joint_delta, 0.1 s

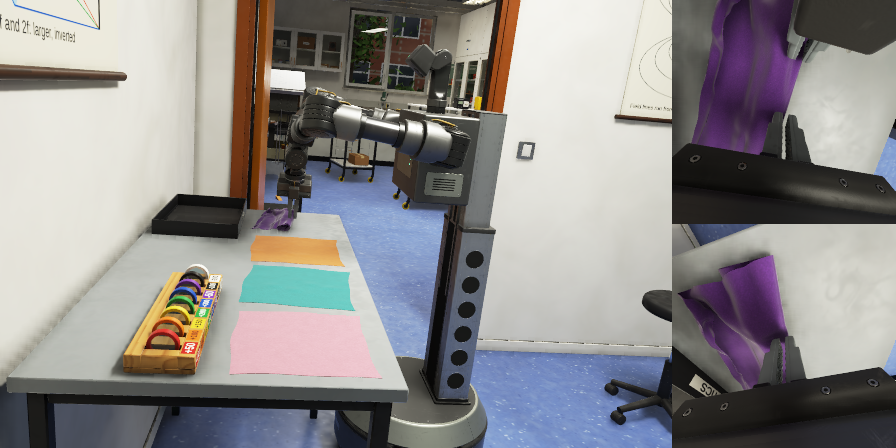R joints 104 20 -113 109 -55 6 91, 491 -84 41, 1 23 -97, -100 5 0, 6. L joints 100 9 -108 99 -59 8 89, 495 3 39, -1 -22 -97, -100 4 0, 6. Torso joints 689. Base. Camera 546 1766 464, -11 -96 -25, -99 9 9

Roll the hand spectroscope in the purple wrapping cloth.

R508501504494495513497502 L509500504492495513495502 B500500500
